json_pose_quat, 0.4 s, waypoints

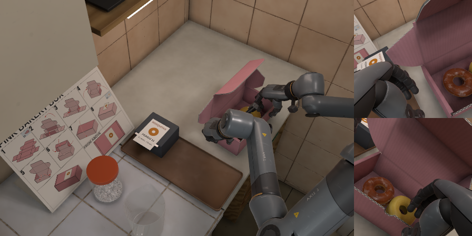R 465 -10 995, 3 1 -100, 99 16 3, 28, tips 17 24 123, 26 69 125, 6 68 125, -13 40 67. L 467 210 1019, -14 -29 -95, -97 -17 20, 29, tips 17 -24 124, 26 -70 124, 6 -70 125, -13 -41 66. Base. Camera 31 783 1995, 48 -41 -78, -65 -76 1
{"right": {"position": [0.465, -0.010, 0.995], "rotation": [0.007, 0.647, 0.762, 0.015], "gripper": 0.028, "thumb": [0.017, 0.024, 0.123], "index": [0.026, 0.069, 0.125], "middle": [0.006, 0.068, 0.125], "ring": [-0.013, 0.040, 0.067]}, "left": {"position": [0.467, 0.210, 1.019], "rotation": [0.160, 0.763, -0.625, 0.038], "gripper": 0.029, "thumb": [0.017, -0.024, 0.124], "index": [0.026, -0.070, 0.124], "middle": [0.006, -0.070, 0.125], "ring": [-0.013, -0.041, 0.066]}, "base": [0.000, 0.000, 0.000]}

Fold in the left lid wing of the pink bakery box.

{"right": {"position": [0.465, -0.010, 0.965], "rotation": [0.007, 0.646, 0.763, 0.017], "gripper": 0.016, "thumb": [0.016, 0.031, 0.123], "index": [0.025, 0.062, 0.124], "middle": [0.006, 0.062, 0.124]}, "left": {"position": [0.523, 0.271, 1.014], "rotation": [0.196, 0.767, -0.601, 0.115], "gripper": 0.028, "index": [0.026, -0.069, 0.125], "middle": [0.006, -0.069, 0.125]}, "base": [0.000, 0.000, -0.001]}
